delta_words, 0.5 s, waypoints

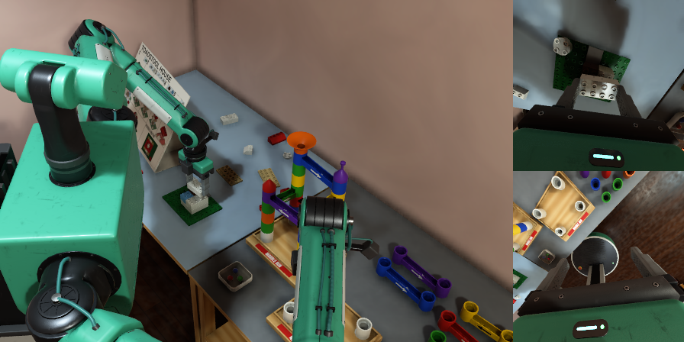R 124 866 645, 0 100 0, 8 0 -100, 110. L -161 1150 1261, 0 100 0, 71 0 -70, 62. Base. Camera 1234, 1 65 76, 100 -2 0

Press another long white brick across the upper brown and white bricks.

R right 0 tipaway 0 L left 2 down 9 away 6 cw 7 close 10 B500500500
